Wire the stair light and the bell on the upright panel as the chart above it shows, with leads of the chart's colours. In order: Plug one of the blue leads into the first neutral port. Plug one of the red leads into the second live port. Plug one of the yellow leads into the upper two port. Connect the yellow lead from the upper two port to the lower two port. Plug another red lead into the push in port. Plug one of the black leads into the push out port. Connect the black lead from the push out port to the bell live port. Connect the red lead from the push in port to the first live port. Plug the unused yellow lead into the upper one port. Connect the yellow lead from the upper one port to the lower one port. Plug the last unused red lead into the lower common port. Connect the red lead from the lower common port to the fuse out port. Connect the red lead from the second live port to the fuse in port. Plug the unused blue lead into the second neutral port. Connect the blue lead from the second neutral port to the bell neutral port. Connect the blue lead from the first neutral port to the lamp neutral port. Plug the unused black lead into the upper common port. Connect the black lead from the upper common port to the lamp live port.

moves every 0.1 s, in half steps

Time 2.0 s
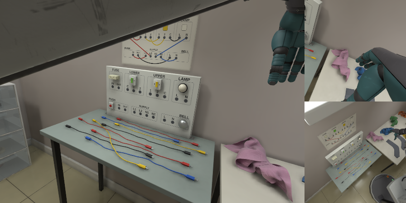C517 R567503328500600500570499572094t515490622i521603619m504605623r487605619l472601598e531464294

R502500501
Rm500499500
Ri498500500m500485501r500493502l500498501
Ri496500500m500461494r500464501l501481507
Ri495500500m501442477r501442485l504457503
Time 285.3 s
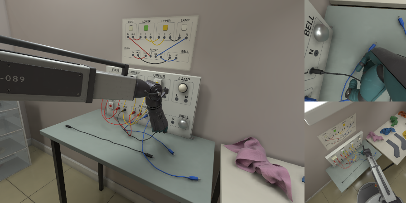C517 R511579409486569571559563450008t517529604i518567606m506536587r491531578l481532570e480525370

R525502435481530491500
R525504435481530491500
R525506435481530491500
R525508435481532491500
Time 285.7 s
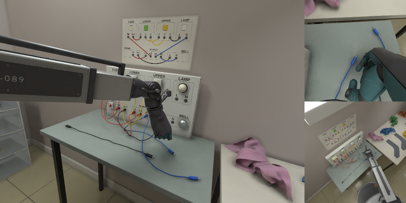C517 R517580394505578562550552430008t517529604i518567606m506536587r491531578l481532570e478524366

R525510435481532491500
R525514435479530491500
R524516433479530491500
R525516435480530489500
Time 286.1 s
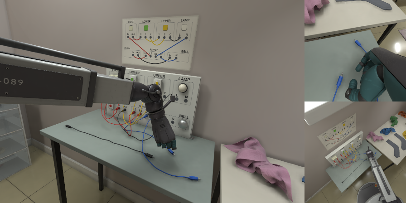C517 R523583379523585547535538414008t517529604i518567606m506536587r491531578l481532570e479527364

R523518435481530491500
R524522437481532491500
R524524439481532491500
R525524443481530491500
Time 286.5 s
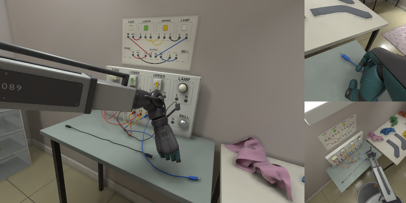C517 R528587364538588528516524404008t517529604i518567606m506536587r491531578l481532570e481533362

R524526447481528491500
R525528455481528493500
R522526467484524494500
R516522477488518495500
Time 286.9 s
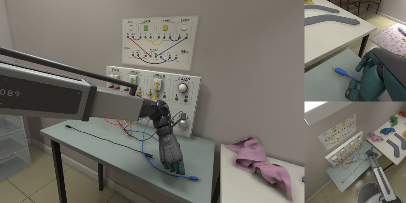C517 R533593354546588510499512401008t517529604i518567606m506536587r491531578l481532570e487541363

R513518486493510496500
R512516492496506499500
hold
R502502499
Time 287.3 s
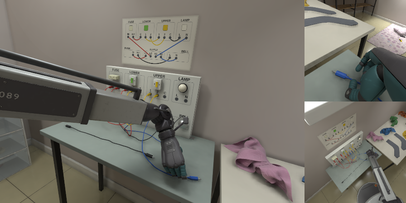C517 R535595353547588506495509401008t517529604i518567606m506536587r491531578l481532570e490544364

hold
hold
R510504499
R520506498
R529512498499502498500
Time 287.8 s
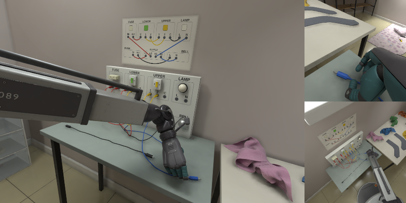C517 R537596352547588506495509401008t517529604i518567606m506536587r491531578l481532570e492545364

R530516498499504498500
R525522499
R518524499
R512520499
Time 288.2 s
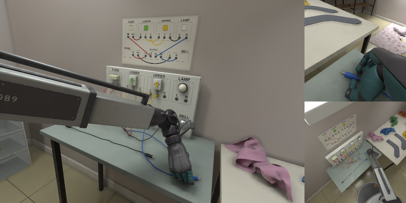C517 R542600352548588504493509401008t517529604i518567606m506536587r491531578l481532570e497549365

R506516498
R502514499
R502514499t500502500i500498500
Rt500505500i500496500
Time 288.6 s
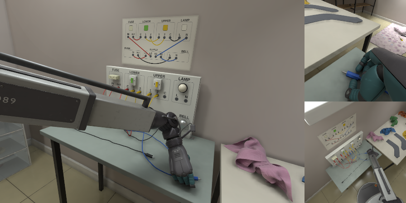C517 R543602351548588504493509401007t517529604i519564603m506536587r491531578l481532570e498551364

R501512504
Ri500497502
Rt500503500i500497501
Ri500497501
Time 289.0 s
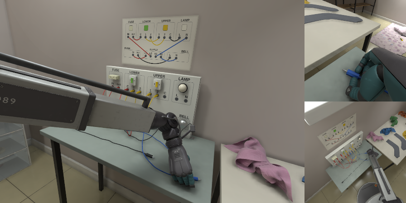C517 R543603352548588504493509401000t518533604i519559603m506536587r491531578l481532570e498551365

Rt499500499i499500501
Rt499504498i500497499m500499498r500499498l501500499
Rt500507497i501494498m500498496r500499496l502499496
Rt500508496i501493497m500498496
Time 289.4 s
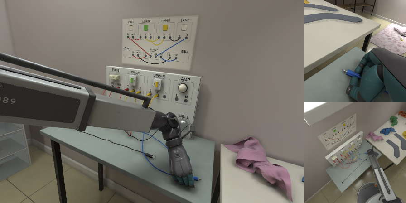C517 R543603352548588504493509401000t518535603i519558602m506536585r491531577l482532569e498551365

Rt500508497m500498496r500499496l502499496
Rm500498496r500499496l502499496
Rm500499496r500499496
Rm500499496r500499496l501499496
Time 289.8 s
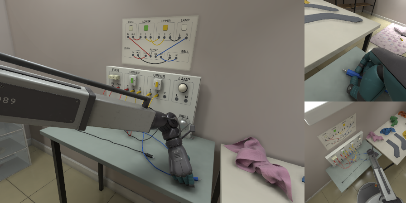C517 R543603352548588504493509401000t519536603i519558602m506533580r492530573l484531564e498551365

R502504499m500499496r500499496l501499496
R500498500m500499496r500499496
R500490500m500499496r500499496l500500498
R502482499t500505497i501493497m500499496r500499496l500501499
